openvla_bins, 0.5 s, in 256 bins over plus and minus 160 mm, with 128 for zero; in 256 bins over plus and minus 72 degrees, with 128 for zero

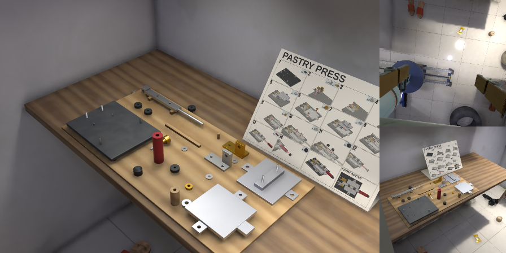R -323 246 615, 0 80 60, 70 42 -57, 176. Base. Camera 844, 0 -80 -60

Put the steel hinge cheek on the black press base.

128 128 128 128 128 128 255 127 71 128
